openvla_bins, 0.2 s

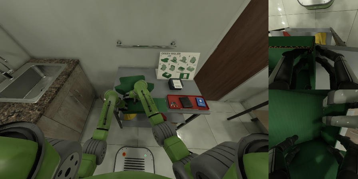R -28 88 824, -29 44 85, -96 -18 -23, 98, tips 18 -48 147, 18 66 144, -18 48 146, -18 -48 147. L -95 170 813, 24 50 83, -97 7 24, 9, tips 18 12 145, 18 -13 145, -18 -11 145, -18 13 145. Base. Camera 1573, 0 -61 -79

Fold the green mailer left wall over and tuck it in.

128 128 128 128 128 128 111 128 128 128 128 122 128 128 128 128 128 128 128 128 128 128 128 128 128 14 128 128 128 128 128 128 128 128 128 128 128 128 128 128 128
